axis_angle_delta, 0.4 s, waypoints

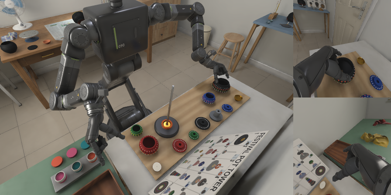R 476 -337 994, 69 28 -67, 38 -93 0, 68, tips 15 -9 124, 15 103 125, 6 44 74, -10 40 66, -21 39 59. L 426 470 873, 72 -13 -68, -18 -98 1, 56, tips 15 1 125, 15 -97 126, 6 -44 73, -10 -40 65, -21 -39 59. Base. Camera 742 -383 1515, -55 41 -73, 61 79 -1

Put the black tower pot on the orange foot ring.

right position: 0.0 0.0 0.0; gripper: 6.8; thumb: 0.0 0.0 0.0; index: 0.0 -0.1 0.0; middle: 0.0 0.0 0.0; ring: 0.0 0.0 0.0; little: 0.0 0.0 0.0
left position: 0.9 -0.2 -1.7; gripper: 6.2; thumb: 0.0 0.4 -0.1; index: 0.0 -0.3 -0.1; middle: 0.0 0.0 0.1; ring: 0.0 0.0 0.1; little: 0.0 0.0 0.1
base: 0.0 0.0 0.0
